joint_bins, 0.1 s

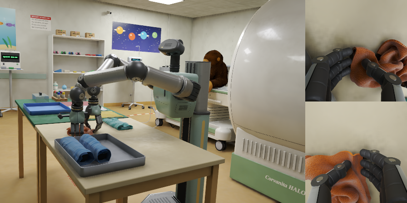R joints 116 10 -120 91 -64 24 21, 549 -40 821, 0 0 -100, -85 52 0, 17, tips 0 -19 145, 23 16 147, 0 16 147, -23 16 147. L joints 110 14 -123 68 -59 36 -124, 653 86 824, -2 -22 -97, -6 -97 22, 19, tips 0 20 145, 23 -16 147, 0 -17 147, -23 -18 146. Torso joints 573. Base. Camera 807 1523 1233, -37 -92 -15, -93 37 5

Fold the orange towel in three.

128 128 128 128 128 128 128 15 128 129 128 128 127 128 128 127 128 128 127 128 128 128 128 128 128 128 128 20 128 127 128 128 129 128 128 129 128 128 129 128 128 128 128 128
